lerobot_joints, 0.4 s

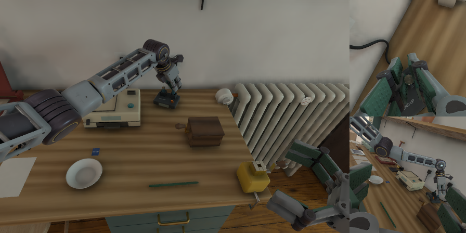R joints 19 31 -12 109 -66 75 -64, 512 -83 300, -4 100 -7, 100 4 8, 112. L joints 54 25 -22 50 -144 66 -6, 848 409 100, 54 -4 -84, -8 -100 0, 13. Torso joints 335. Camera 219 -31 603, 61 41 -67, 61 -78 8
{"right_j1.pos": 19.4, "right_j2.pos": 30.8, "right_j3.pos": -11.7, "right_j4.pos": 109.0, "right_j5.pos": -65.5, "right_j6.pos": 74.6, "right_j7.pos": -64.0, "right_grip.pos": 100, "left_j1.pos": 54.1, "left_j2.pos": 25.1, "left_j3.pos": -22.4, "left_j4.pos": 49.6, "left_j5.pos": -144.1, "left_j6.pos": 66.0, "left_j7.pos": -5.5, "left_grip.pos": 11, "t1.pos": 335.2}

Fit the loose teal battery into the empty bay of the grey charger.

{"right_j1.pos": 19.4, "right_j2.pos": 30.8, "right_j3.pos": -11.7, "right_j4.pos": 109.0, "right_j5.pos": -65.5, "right_j6.pos": 74.6, "right_j7.pos": -64.0, "right_grip.pos": 100, "left_j1.pos": 53.9, "left_j2.pos": 24.9, "left_j3.pos": -22.6, "left_j4.pos": 48.6, "left_j5.pos": -144.0, "left_j6.pos": 64.8, "left_j7.pos": -5.8, "left_grip.pos": 0, "t1.pos": 335.2}
